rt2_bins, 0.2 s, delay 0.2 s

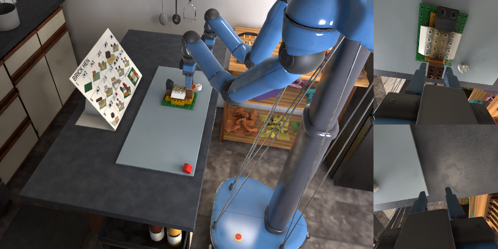R 383 -481 999, 0 -1 -100, 0 -100 1, 41. L 437 -189 1029, 0 0 -100, -2 -100 0, 41. Base. Camera 251 957 1910, 12 -70 -71, -98 -19 2

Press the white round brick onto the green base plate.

0 128 128 128 128 128 128 143 125 119 139 128 122 112 143 128 128 128
